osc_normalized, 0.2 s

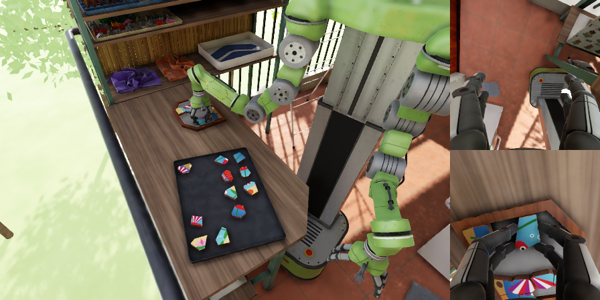R 189 -605 24, 0 0 -100, 87 -49 0, 30, tips 18 -18 146, 18 28 147, -18 23 146, -18 -25 146. L 396 290 39, 0 0 -100, 0 -100 0, 126, tips 18 74 147, 18 -74 147, -18 -74 147, -18 74 147. Base. Camera 875 202 872, -51 -48 -72, -68 73 -1

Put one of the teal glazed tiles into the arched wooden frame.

[-0.002, 0.000, 0.021, 0.000, 0.000, 0.000, 0.49, 0.000, -0.016, 0.003, 0.000, 0.043, 0.007, 0.000, 0.021, 0.001, 0.000, -0.030, 0.004, 0.000, 0.000, 0.000, 0.000, 0.000, 0.000, -1.00, 0.000, 0.000, 0.000, 0.000, 0.000, 0.000, 0.000, 0.000, 0.000, 0.000, 0.000, 0.000, 0.000, 0.000, 0.000]
